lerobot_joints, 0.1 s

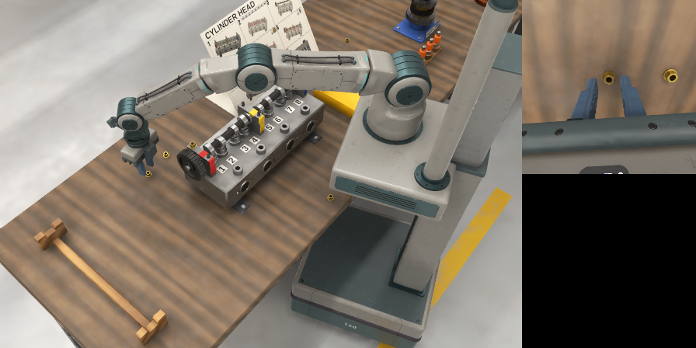R joints -24 76 1 43 -1 62 32, 696 293 38, -1 -1 -100, -11 -99 1, 28. Torso joints 593. Base. Camera 25 1101 1312, 22 -57 -80, -93 -36 0
{"j1.pos": -24.4, "j2.pos": 76.1, "j3.pos": 0.9, "j4.pos": 42.9, "j5.pos": -1.0, "j6.pos": 61.6, "j7.pos": 31.6, "grip.pos": 25, "t1.pos": 592.9, "forward.pos": 0.0, "left.pos": 0.0, "turn_left.pos": 0.0}

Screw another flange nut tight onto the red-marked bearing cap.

{"j1.pos": -24.7, "j2.pos": 77.5, "j3.pos": 0.3, "j4.pos": 42.1, "j5.pos": -0.3, "j6.pos": 61.0, "j7.pos": 35.1, "grip.pos": 25, "t1.pos": 592.9, "forward.pos": 0.1, "left.pos": 0.0, "turn_left.pos": 0.0}
